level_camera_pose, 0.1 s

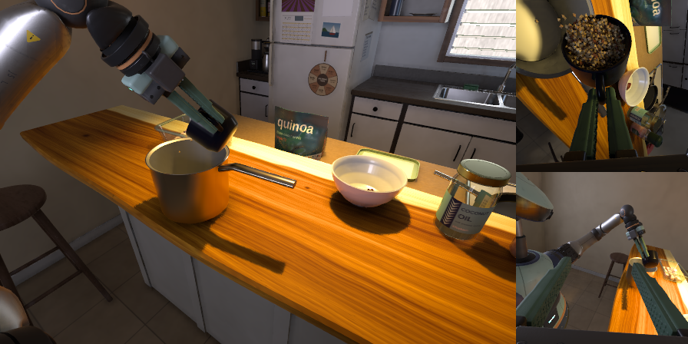R 263 8 69, -95 8 30, 30 -6 95, 80. L -75 156 417, 52 76 38, 58 -65 50, 9. Camera 1448, 0 52 85, 100 0 0
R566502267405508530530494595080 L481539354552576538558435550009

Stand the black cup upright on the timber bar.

L481538356558571541546431556000
